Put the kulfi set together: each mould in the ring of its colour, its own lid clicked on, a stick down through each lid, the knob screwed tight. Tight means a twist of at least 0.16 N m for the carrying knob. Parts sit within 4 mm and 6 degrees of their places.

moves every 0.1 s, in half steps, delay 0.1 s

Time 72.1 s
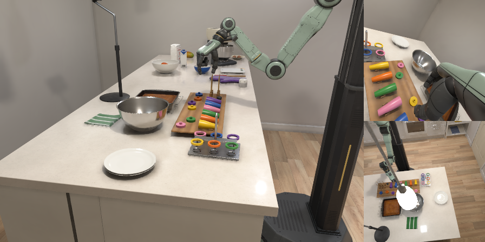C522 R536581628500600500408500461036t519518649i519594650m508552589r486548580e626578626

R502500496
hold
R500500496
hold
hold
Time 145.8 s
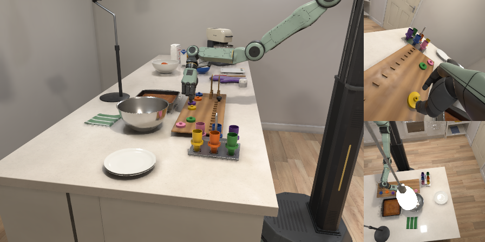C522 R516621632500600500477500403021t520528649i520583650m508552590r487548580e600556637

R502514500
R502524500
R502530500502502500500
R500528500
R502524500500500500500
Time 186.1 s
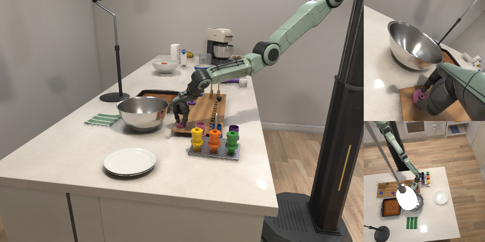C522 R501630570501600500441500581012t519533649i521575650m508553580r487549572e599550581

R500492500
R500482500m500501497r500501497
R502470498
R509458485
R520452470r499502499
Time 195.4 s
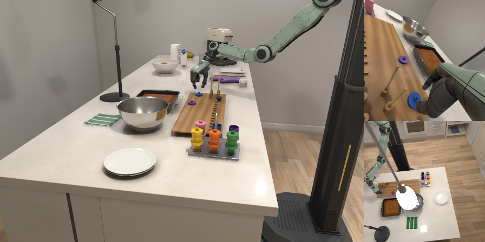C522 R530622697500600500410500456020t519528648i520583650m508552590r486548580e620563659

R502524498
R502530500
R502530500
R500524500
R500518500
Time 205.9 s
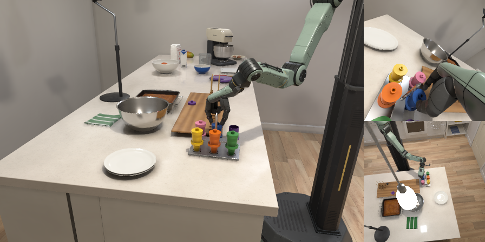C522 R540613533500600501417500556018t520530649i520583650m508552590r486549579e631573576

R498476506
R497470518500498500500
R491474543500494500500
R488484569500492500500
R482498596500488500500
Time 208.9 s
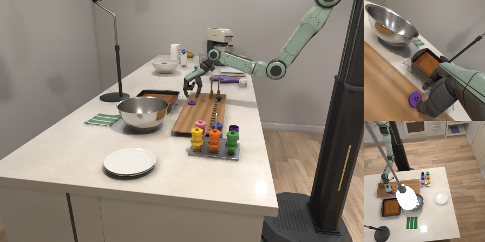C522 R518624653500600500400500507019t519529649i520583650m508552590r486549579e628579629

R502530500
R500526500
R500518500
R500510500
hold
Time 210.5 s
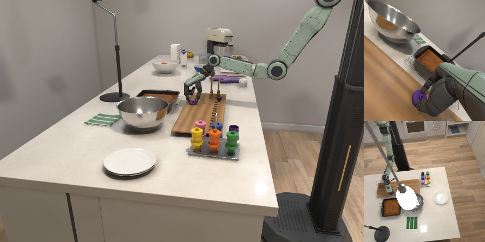C522 R518630653500600500400500507013t519531649i521574650m508552589r486549579e629579628

Rm500500496r500500496
Rm500500496r500500497
Rt502514497i502487496m500500496r500500497
Rt502516496i502486496m500500496r500501497
Rt502512497i502490497m500500496r500501497
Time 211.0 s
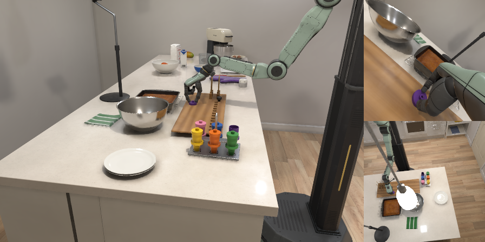C522 R518630653500600500400500507013t519532649i521574650m508553582r486549573e629579628

Rt501508498i501493498m500500496r500501497
R500498500m500501497r500501498
R500492500
R500480498
R502470494m500500501
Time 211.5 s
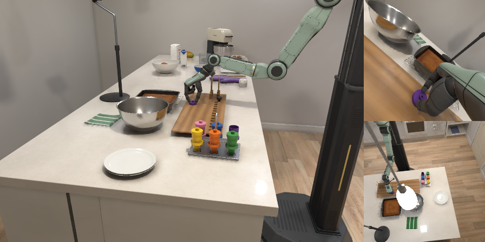C522 R518628653500600500400500507013t519532649i521574650m508554578r486550569e629579628

R508464475
R514462453500498500500
R524468424500496500500t501509498i501492498
R532476399500496500500t501510498i501491497m500500499
R535480385500496498500t502512498i502489497m500500498r500501499
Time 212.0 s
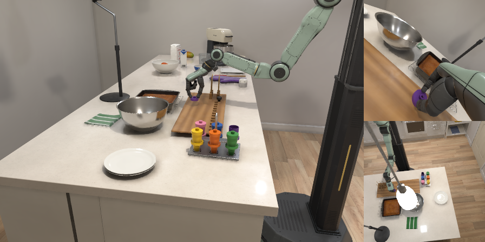C522 R523619637499600500400499505013t519532649i521575650m508553578r486550569e635582622

R536482381500494498500t502513497i502488496
R538484380498494498500t502514497i502487496r500501498
R538484378498494498500t502515496i502486496
R538482378m500501499
R538482378500494498500
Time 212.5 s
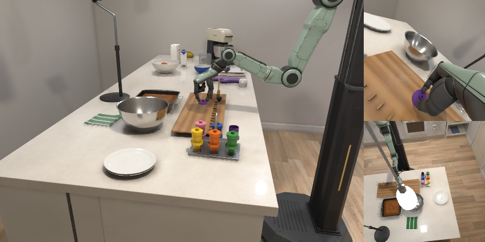C522 R532614607500600500400500501013t519532649i521575651m509553577r486552567e644586612

R538484377
R538484378498494500500
R538482378498494500500
R538484378498494498500
R536484379498494498500
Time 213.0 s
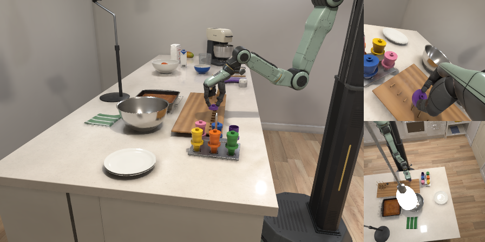C522 R543609574499600501400499496013t519532649i521575651m509554576r486552567e648586604

R536488381498494498500
R538494378
R538500380498494500500
R535504391
R529508409500496498500
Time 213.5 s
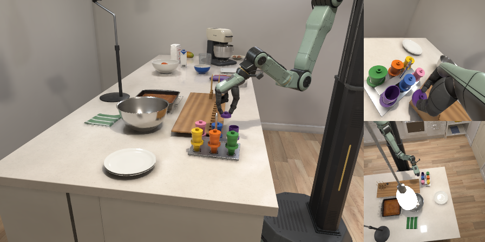C522 R553607541499600500400499491013t519532649i521575651m509554576r486552567e646584594

R521508436500496498500
R511504463
R505502486
Rt502513497i502487496
Rt501509498i501491497
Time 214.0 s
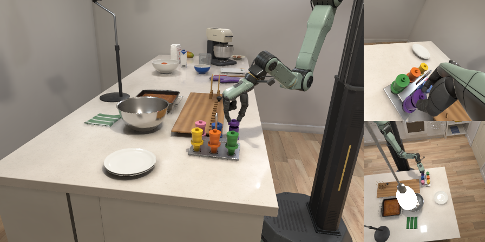C522 R557609528500600500401500490013t519532649i521575651m509554576r486552567e646583589

R500498500t501507499i501492498m500499501r500500501
Rm500499502r500499502
hold
R500502500t501508498
R500504500
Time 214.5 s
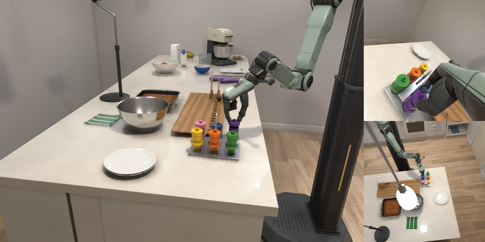C522 R557609528500600500401500489013t519532649i521575651m509553578r486551569e646583589

R500508500
R500514500
R500518500
R500518500
R500514502
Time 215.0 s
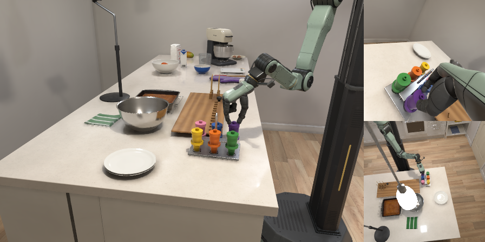C522 R557612528500600500401500489013t519532649i521575651m509553578r486551569e647584590

R500510502
R500506500
Ri501492498m500500501r500500501
R500504500t501510498i501490497r500501500
Rt502511498i502489497m500500499r500501499
Rt502513497i502488496
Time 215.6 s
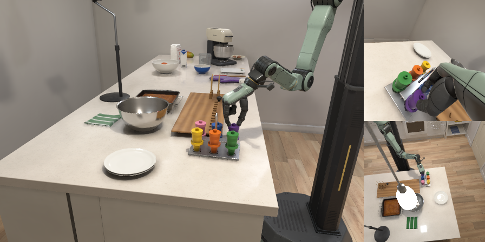C522 R557614528500600500401500489013t519532649i521574651m509553578r486552569e647584590

R500508500t502515497i502486496m500501498r500500498
R500514500
R502520502t502516496
R502524502
R500524502
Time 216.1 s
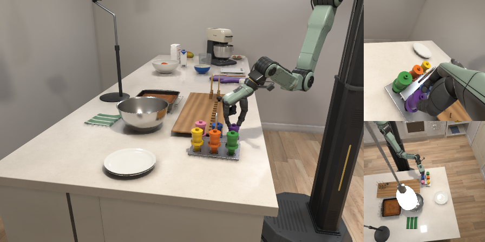C522 R557614528500600499401500489014t518532649i521574651m509554576r486552567e647584591

hold
R500518500
R502506500
R502502502
hold
R502502502
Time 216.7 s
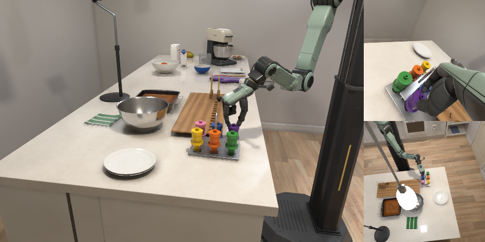C522 R557614528500600500401500489013t518532649i521574651m509554576r486552567e647584591

hold
Rt502513497i502488496
Rt502509498i501492497
R500500500i501492498r500500501
R500498500t502510498i501491498
Rt501509498i501492498m500499501r500500502
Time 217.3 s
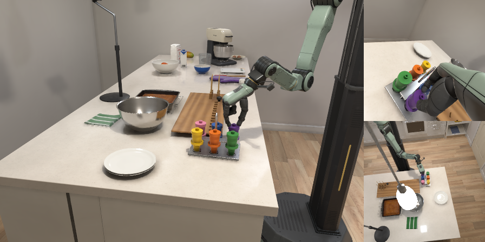C522 R557614528500600500401500489013t519532649i521575651m509554576r486552568e647584591

Rt501505499i500498499m500500502r500498505
Rt501500499i499505499m499500507r500497508
Rt501498500i499507500m499499508r500499507
Rt501497500i499507499r500499507
Rm500500503
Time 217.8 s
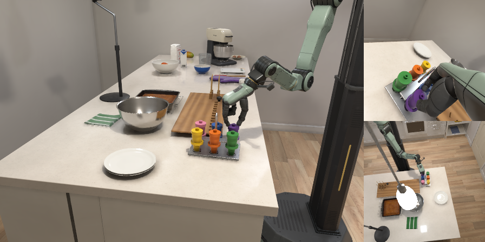C522 R557614528500600500401500489017t519531649i520581650m508553584r486549577e647584590

Rt500499500i500501500m500500503
hold
Rm500500503
hold
Rm500500502
hold
Rm500500501
R500496500
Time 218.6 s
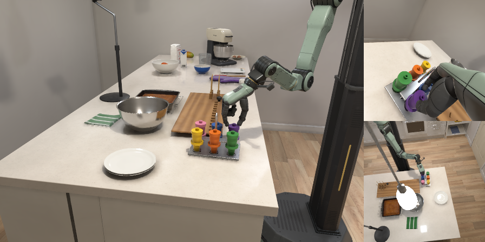C522 R557614528500600500401500489019t520530649i520583650m508552589r486548580e647584590

R500490500
R500478500
R500464500
R500456500
R500454500
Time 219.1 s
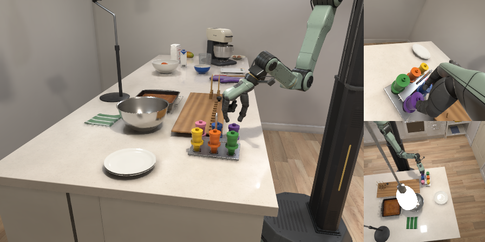C522 R557607528500600500401500489019t520530649i520583650m508553589r486548580e645583589

R500454500
R500454500
R500462500
R500474500
R500486500
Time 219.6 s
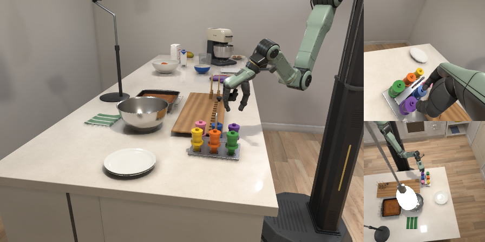C522 R557596528500600500401500489019t520530649i520583650m508553589r486548580e642581586

hold
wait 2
Rt500499500i500502500
Rt500490502i499512502
Rt500475503i499527502
Rt500468501i499532500
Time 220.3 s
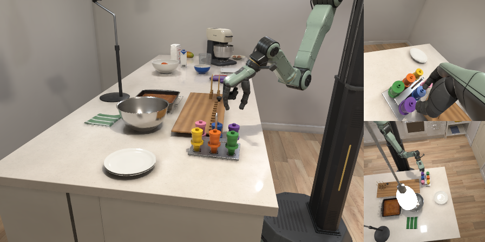C522 R557595528500600500401500489037t519519651i519596653m508553589r486548580e642581586

Rt500468497i500529496
hold
hold
hold
hold
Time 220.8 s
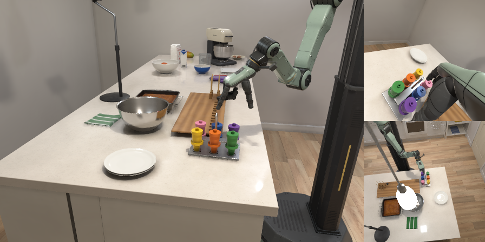C522 R557595528500600500401500489083t519487647i519625648m508553589r486548580e642581586

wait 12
R501500514502496504500
R500500530504492506500t500503501i500497501
R503498560509486509500t500501500i500499500
R505498588511480513500t500503501i500497501
R507498610513474517500
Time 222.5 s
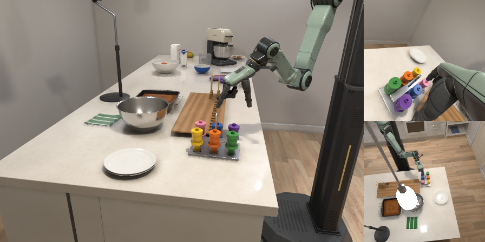C522 R557595537494600505402495481080t519489648i519623649m508553589r486548580e647585594

R506498620516472521500t500504501i500494501
R506498624518470523500t500506501i500493501
R506500624518470521500t500507500i500493500
R506500618516474519500t500508500i500493500
R505500610516476519500t500509500i500492500
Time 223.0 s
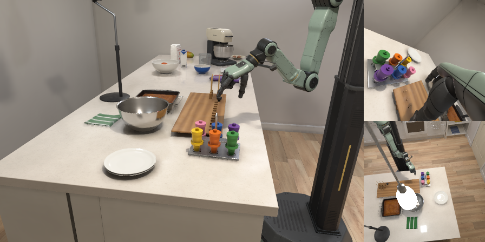C522 R558594571473595514413482453067t520497649i519614650m508553589r486548580e666590611

R504500600515476517500t500510500i500491500
R505500592513478515500t500510500i500490497
R505500588513480515500t500508496i500489491
R503500586513482515500t500509491i501490486
R503500584513482515500t501509485i502491484
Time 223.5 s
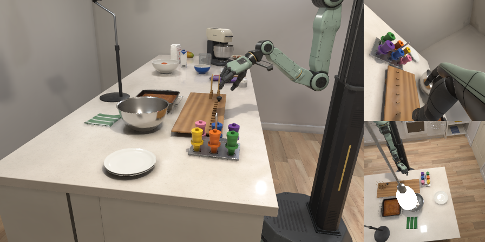C522 R559594598455587518429477433044t520512647i520596644m508553589r486548580e679590614

R503502584513482513500t501507486i502491489
R503502584513482513500t502506488i502491495
R503500582511482513500t501507494i501490499
R503500582511482513500t501509497i501495500
R503502586513480513500t501510499i501495500
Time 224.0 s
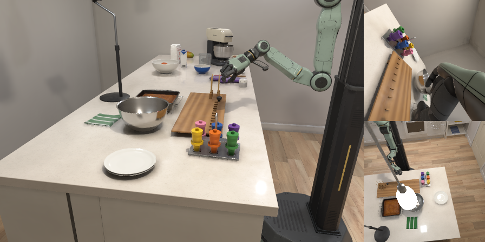C522 R559593621440578516446475420023t522525629i523581630m508553589r486548580e679590611

R503502592515480513500i501495500
R502502596515478513500t500506500
R502502604515476515500t500503500i500499500
R504502618515474517500t500496500i499500500
R502502626518472519500t500498500i500498500
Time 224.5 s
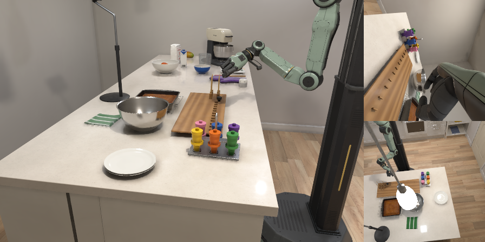C522 R560593647425565511469480407011t522535629i524577631m508553589r486548580e666589620

R503502630518472519500t500503500i500498500
R502506624517472517500t500504500
R502512618517474515500t500505500
R501516608515476515500t500501499i500498499r500500499
R500520598515478513500t500499500i500499500r501500500
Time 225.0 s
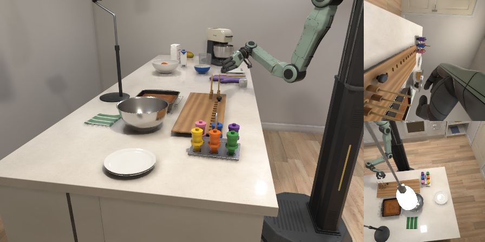C522 R560593681413549498497491400008t522537629i524575631m508553589r486548580e653583645

R501520582513482509500t500499500r501500500
R501516558508488505500t500502499i500498499m500500499r500500499
R499510532506494504500t500501500i500501500m500500501r499500500
R499504510504498500500t500501500i500501500m500500501
Rt500501501m500500501
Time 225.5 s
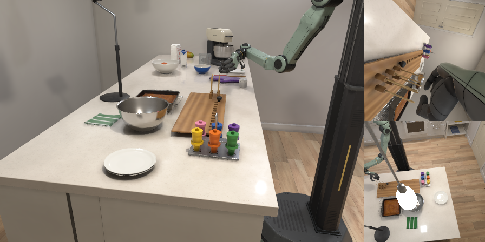C522 R561597697409541490511499401007t522537628i524574630m508553589r487548579e648576658

hold
hold
R500510500
R500522500
R500532500502500498500
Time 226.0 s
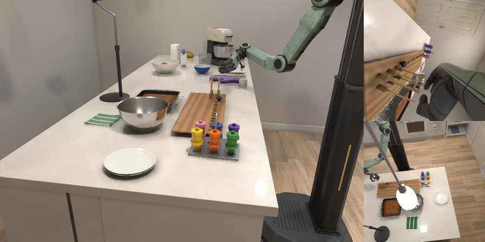C522 R561599697410542490511499401006t523538629i524575630m508553590r486548579e648577658

R502536500
R502528500
R500516500
R500506500
hold
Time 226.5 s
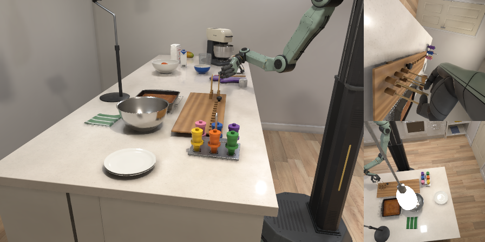C522 R561606697410543490511500401006t523538629i524575630m508553590r486548579e648577658

Rt500501500i500499500
Rt500505500i501495501
Ri500495500
Ri500495500
Rt500503500i501495500
Ri501495500
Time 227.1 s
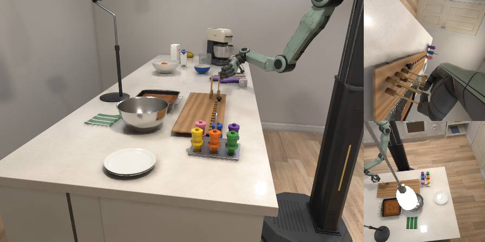C522 R561606697410543491511500401000t523543629i524569631m508553590r486548579e648577658

Rt500503500i501495500
Rt500504500i500496500
Rt500504500
Rt500500499i500499500
Rt500505496i501493496m500500498r500500499
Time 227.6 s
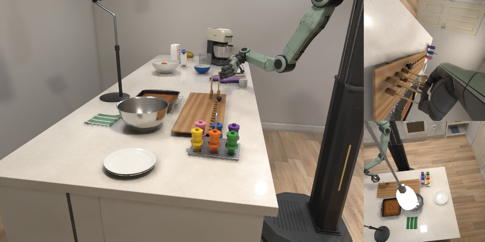C522 R561606697410543491511500401000t522547630i525564632m508553590r486548579e648577658

Rt502512492i503487491m500499496r500500496
Rt503517490i504483488
Rm500500496r500500496
R500496500t503518490m500500496r500500497
R500490500m500500496r500500497
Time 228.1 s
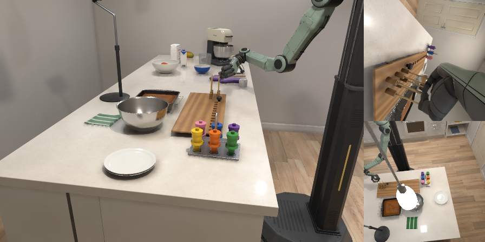C522 R561605697410543491511500401000t522546629i525564631m508552585r486548575e648577658

R500474500m500500496r500501497
R500458500
R500438500m500500496r500501497
R498422498
R490410501m500501497r500501497
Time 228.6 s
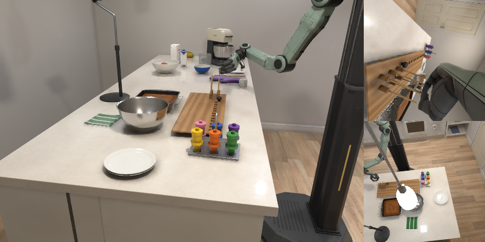C522 R561594697410543491510500401000t522546629i525564631m508552579r486550570e648576658

R482402503
R470396502
R462396499498498502500m500501499r500501499
R460414477498496502500
R462438451498494502500
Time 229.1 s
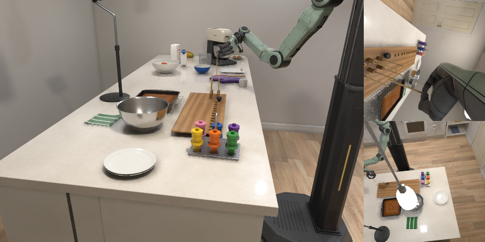C522 R553565696410543490512500401000t522546629i525564631m508554576r486551568e640570665

R467470416500492502500
R473496390500490502500
R476512376498490502500
R478518373498490502500
R480520373498488502500
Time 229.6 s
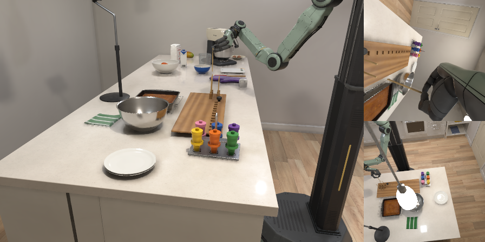C522 R545562670411543483518500402000t522546629i525564631m508554576r486551567e638576651

R479518371498488502500
R477518371498488502500
R477520371498488500500
R477520371498486500500
R477518371498486502500
